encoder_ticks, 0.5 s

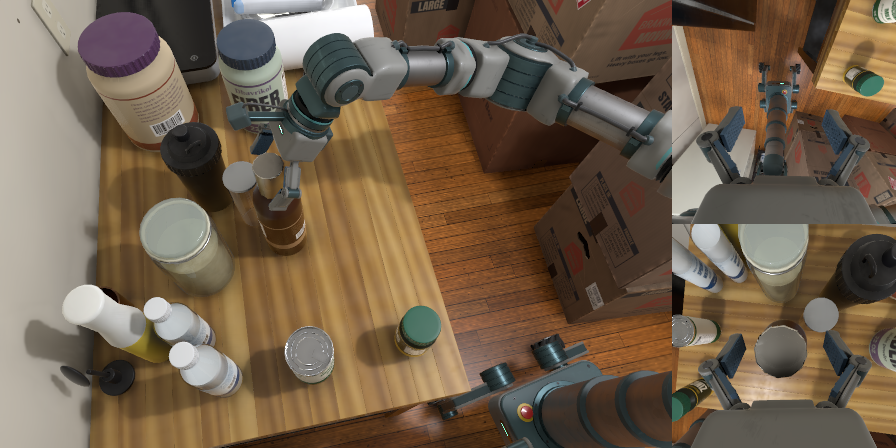R joints 65 69 -41 82 73 -80 7, 580 -549 1153, 55 0 -84, -2 -100 -1, 96. L joints 113 10 -90 84 -68 96 -105, 451 -39 1223, 0 0 -100, 0 -100 0, 96. Torso joints 435. Base. Camera 604 -164 1750, -15 -41 -90, -93 36 -1
2786,2832,1586,2977,2876,1137,2123,96,3339,2161,1026,3002,1274,3143,856,96,435,0,0,2048

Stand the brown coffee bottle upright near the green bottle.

2780,2826,1584,2969,2871,1147,2121,96,3339,2161,1026,3002,1274,3143,856,96,435,0,0,2048
